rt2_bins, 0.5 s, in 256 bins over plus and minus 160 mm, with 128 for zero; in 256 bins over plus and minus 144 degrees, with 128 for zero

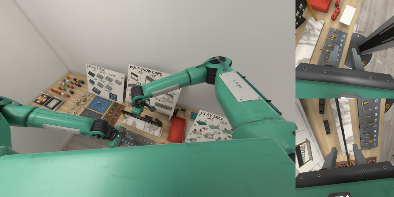R 433 27 238, 0 0 -100, -91 42 0, 40. L 263 96 202, -18 -60 -78, -95 30 -1, 30. Base. Camera 128 -3 840, 58 -4 -82, -6 -100 0

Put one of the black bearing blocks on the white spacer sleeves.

0 129 127 84 128 128 128 162 128 128 128 128 128 128 186 128 128 128
